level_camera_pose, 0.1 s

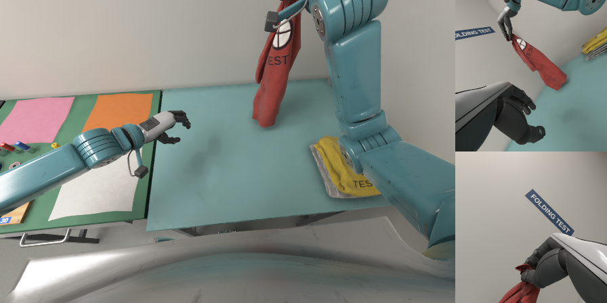R 119 145 495, -8 64 76, -6 -77 64, 0, tips 13 34 125, 21 48 125, 3 51 127. L -144 438 322, 30 88 36, -56 47 -68, 36, tips 15 -21 124, 21 -73 125, 4 -73 125. Base. Head -6 60. Camera 562, 0 87 50, 100 0 0
R530536374492564576494423564000t500500500i500500500m500500500 L464610330530588536444547432036t500500500i500500500m500500500 B500500500 E500500

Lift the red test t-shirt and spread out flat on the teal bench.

R530530374493564576494423564000t508542478i497474485m502483489 L464603330530588536444547432036t500501501
